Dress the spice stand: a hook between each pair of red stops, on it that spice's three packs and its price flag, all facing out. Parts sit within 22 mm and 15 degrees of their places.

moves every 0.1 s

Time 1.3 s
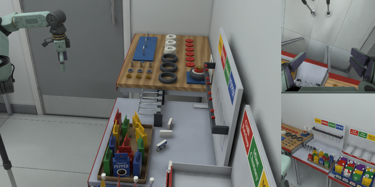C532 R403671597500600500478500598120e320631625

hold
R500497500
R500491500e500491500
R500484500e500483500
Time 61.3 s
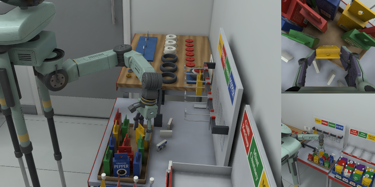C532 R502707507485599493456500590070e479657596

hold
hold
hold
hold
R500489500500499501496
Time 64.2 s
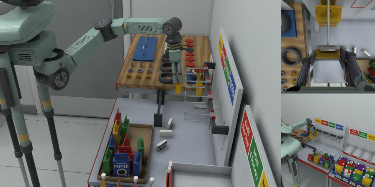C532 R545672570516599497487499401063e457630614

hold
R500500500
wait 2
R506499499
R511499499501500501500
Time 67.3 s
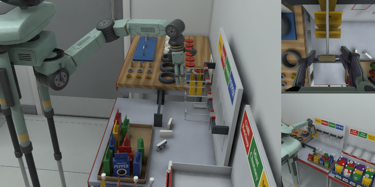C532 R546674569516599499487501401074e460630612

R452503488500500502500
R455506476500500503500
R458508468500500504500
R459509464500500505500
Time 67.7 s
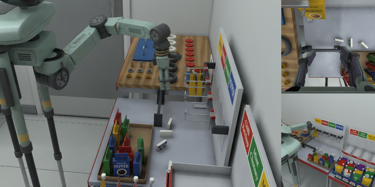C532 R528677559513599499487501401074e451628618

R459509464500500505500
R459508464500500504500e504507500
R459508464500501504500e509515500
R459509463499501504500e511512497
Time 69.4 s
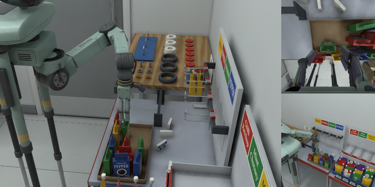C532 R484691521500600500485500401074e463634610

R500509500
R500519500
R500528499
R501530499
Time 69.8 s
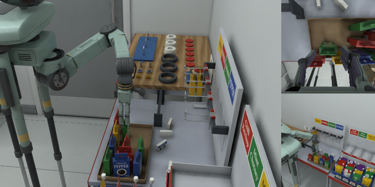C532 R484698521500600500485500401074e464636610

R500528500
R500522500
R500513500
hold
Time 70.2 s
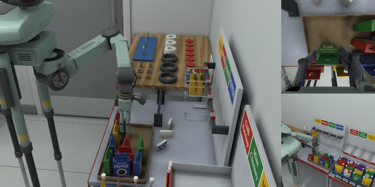C532 R484707521500600500485500401074e466640610

hold
R500499500500500500486
R500500500
hold
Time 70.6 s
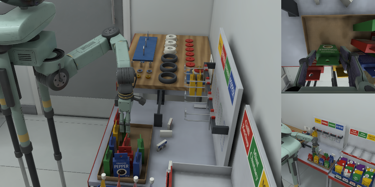C532 R484707521500600500485500401067e466640610

hold
hold
hold
R500489500500501500496
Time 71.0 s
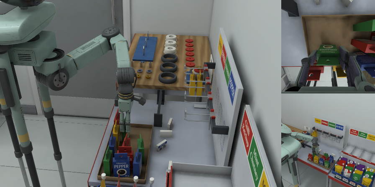C532 R484707521500600500485500401063e466640610

R501477500500503500500
R507467499500511500500
R513464497500522500500
R518471495500531500500
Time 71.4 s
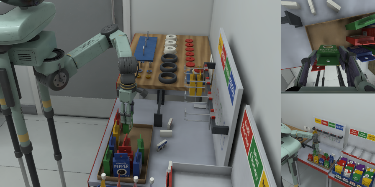C532 R487694520500600499465499406063e465636609

R520480495501536500500
R521487495501539500500
R521490494500539500500e514514489
R522491494500539500500
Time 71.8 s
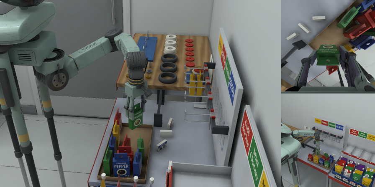C532 R495689519500600500426500433063e470640604

R522491494500539500500e509500489
R521491495500539499500e504490491
R520491495500539499500e505494491
R521491494500539499500e508500489
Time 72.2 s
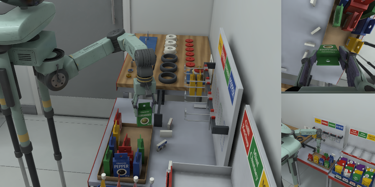C532 R505685516500600500401500490063e473639600

R522491494500540500500e506493488
R522491495500539500500e505492488
R521490495500540500500e507498488
R522490494500540500500e509502487
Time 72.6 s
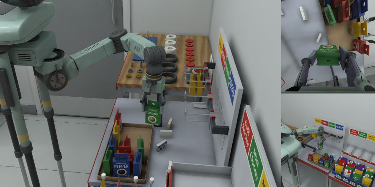C532 R514681514500600500410500544063e476637595

R522491494500540500500e505492487
R521491495500539499500e504491487
R521490495500539499500e506497487
R521490494499540500500
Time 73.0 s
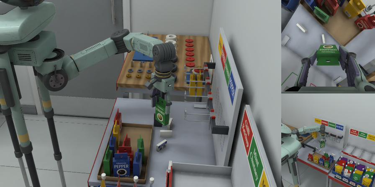C532 R523677511500600500447500585063e479636589

R522491494500539500500
R521492495500539499500e504491485
R522491494500538499500e503488484
R523492495500531499500
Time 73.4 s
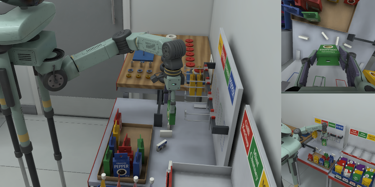C532 R531673509500600500498500600063e482634582

R523496496500523500500
R516499497500512500500
R507499499
R502499500500501499500
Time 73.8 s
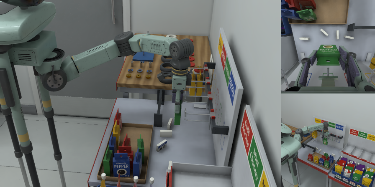C532 R537672508500600500513500599063e484634577

hold
hold
hold
hold
R505500499
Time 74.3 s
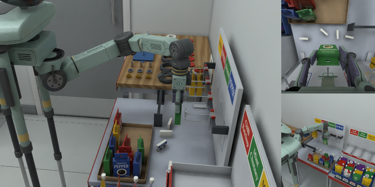C532 R537672508500600500513500599063e484634577

R511500499500500501500
R514500498
R513501498
R512502499
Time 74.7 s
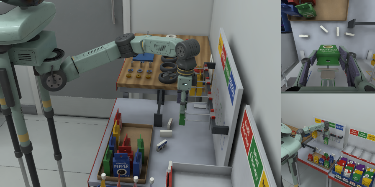C532 R543673507499600500513500599063e485635573

R514504498
R518504498
R522502497
R524499497
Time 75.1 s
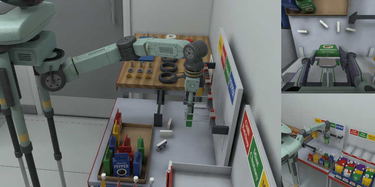C532 R550674506498600500513500599063e487636567

R525499497
R526499497
R524499496
R516500497
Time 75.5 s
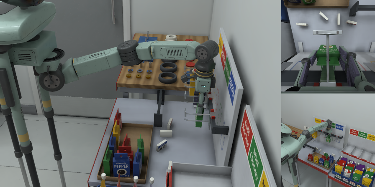C532 R560674505498600500513500599063e488636555

R507501499
hold
hold
hold
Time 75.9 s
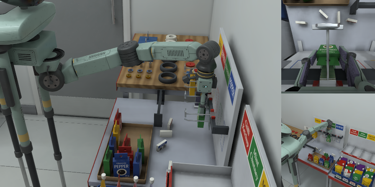C532 R561674505499600500513500599063e489636553

R500500500500500500511
hold
hold
hold
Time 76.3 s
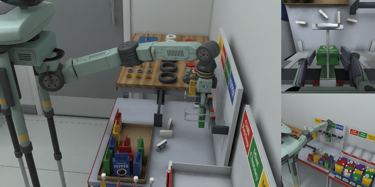C532 R561674505499600500513500599074e489636553

hold
hold
R488500501
R474500503
R460499506
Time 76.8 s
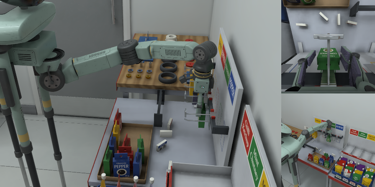C532 R556674505499600500513500599074e488636560

R451499506
R446500505500499501500
R447502501
R448507490500497501500
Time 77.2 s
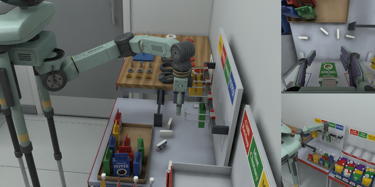C532 R538674507500600500513500599074e484635578

R450513479500494501500
R451516471500492501500
R452518467500492501500
R454517467500492500500
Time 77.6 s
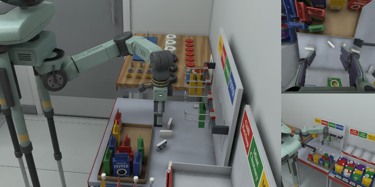C532 R516680497500600501503499600074e483636580

R455519468499492500500
R466521476499494501500
R478523485500497501500
R490517493
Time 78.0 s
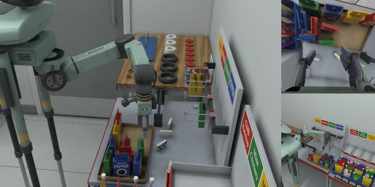C532 R502689487500600501494500600074e485637576

R496509497
hold
hold
hold
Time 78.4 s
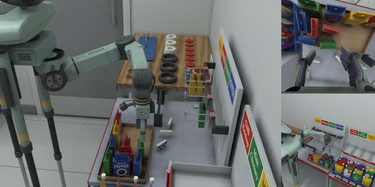C532 R501691487500600500494500600074e485638575

R500509500499500500496
R499519500
R499529500
R500531500
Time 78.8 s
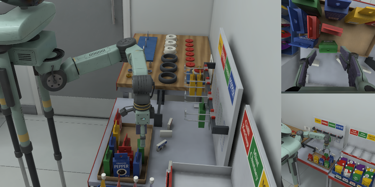C532 R500700487500600500494500600070e486641576

R500529500
R500522500
R500512500
hold
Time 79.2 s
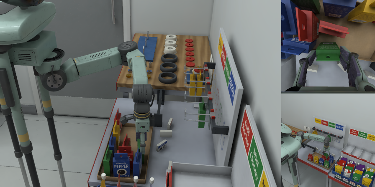C532 R501707487500600500494500600070e487646576

R500500500
R500500500500500500490
hold
R500501500
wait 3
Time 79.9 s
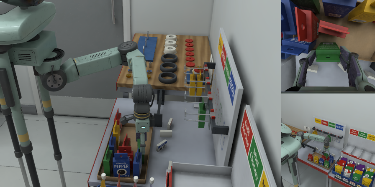C532 R501708487500600500494500600070e487646576

hold
hold
hold
hold
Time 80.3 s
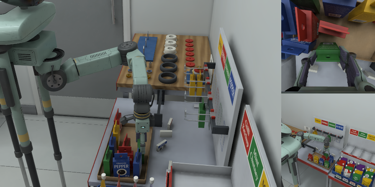C532 R501707487500600500494500600063e487646576

R500488500500500500496
R501476500500497500500
R504466503500487500500
R509465507500476500500
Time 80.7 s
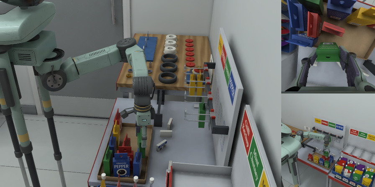C532 R502698487500600500483500599063e486642576

R512470509500467500500
R513478510500462500500
R513485511500460500500
R514489511500460500500
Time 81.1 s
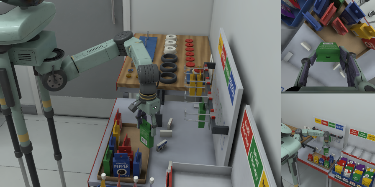C532 R507689492500600500435501576063e483634579

R514490511500460500500
R514490511500460500500
R513490510500461500500
R513489510500460500500e498499503
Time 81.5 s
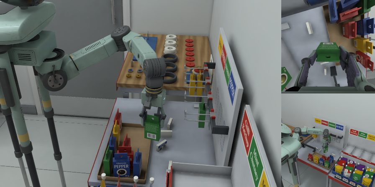C532 R513685496500600500404500529063e481629580

R513489510500459500500e499501503
R514490511500460500500e497495502
R514490511501460500500e495488501
R513490511500460500500e499499502
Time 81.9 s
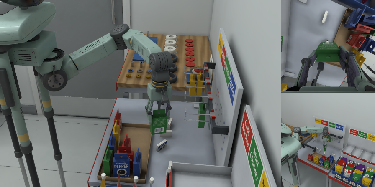C532 R518680500500600500404500472063e479627581

R513490510500460500500e500502502
R514491511500460500500
R514490510500460500500
R513489510500460499500e498495500
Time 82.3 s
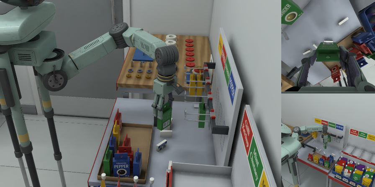C532 R524676504500600500434500424063e479626582

R513489510500460499500e501502501
R514490510500462500500
R517493508500467500500
R519495505501476500500
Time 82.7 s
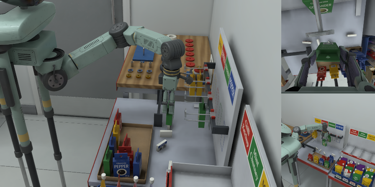C532 R530673508500600500479500402063e479625582

R514497502500486500500
R507499501
R502500500
hold
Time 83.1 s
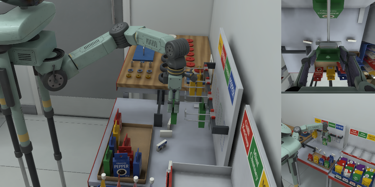C532 R533672508500600500487500401063e479625580

hold
hold
R507499499
R515499498501500500500
R519500497
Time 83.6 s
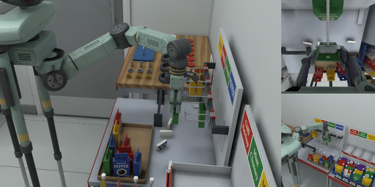C532 R536672508500600500487500401063e480625577

R517501497
R515501498
R513501499
R513503499
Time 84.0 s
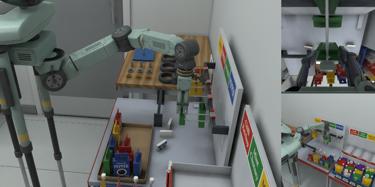C532 R542673507500600501487501401063e482627572

R514505498
R515504498
R517501498
R518499498
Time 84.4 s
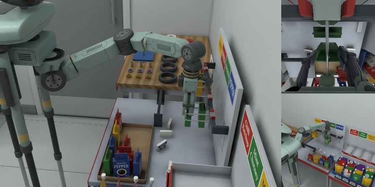C532 R549674506500600501487501401063e484629567

R517499498
R512501499500500499500
R505501499
R501501500
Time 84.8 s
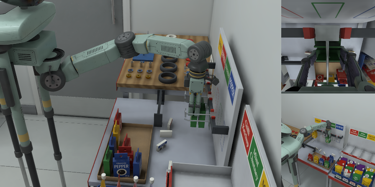C532 R554674505500600501487501401063e486630563

hold
R500500500
hold
R500500500500500500511
hold
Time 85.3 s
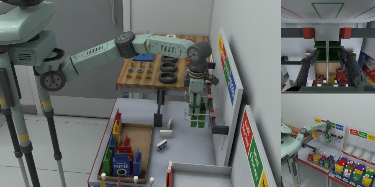C532 R554674505500600500487501401063e486630563

hold
hold
hold
hold
